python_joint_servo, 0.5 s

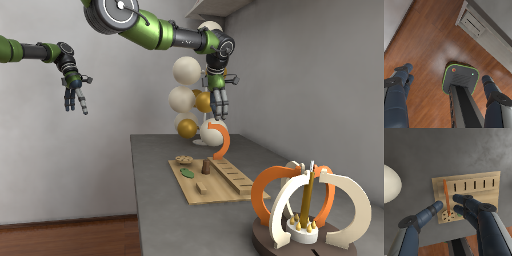R joints 2 28 63 27 -74 106, 671 -219 975, 4 -19 -98, -42 -89 16, 18, tips 0 -18 146, 12 17 147, -12 17 147. L joints 30 -18 111 41 -102 71, 345 282 945, 11 -1 -99, 14 -99 2, 126, tips 0 75 145, 12 -74 147, -12 -74 147. Torso joints 814. Camera 44 -842 1098, 62 76 -19, 78 -63 5
right.servo_j([0.034, 0.483, 1.095, 0.475, -1.284, 1.858])
right.gripper.move(0.018)
right.move_thumb(0.000, -0.018, 0.146)
right.move_index(0.012, 0.017, 0.147)
right.move_middle(-0.012, 0.017, 0.147)
left.servo_j([0.524, -0.310, 1.929, 0.718, -1.781, 1.247])
left.gripper.move(0.126)
left.move_thumb(0.000, 0.075, 0.145)
left.move_index(0.012, -0.074, 0.147)
left.move_middle(-0.012, -0.074, 0.147)
torso.move(0.814)

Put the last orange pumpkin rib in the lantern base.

right.servo_j([0.041, 0.507, 0.961, 0.495, -1.189, 1.797])
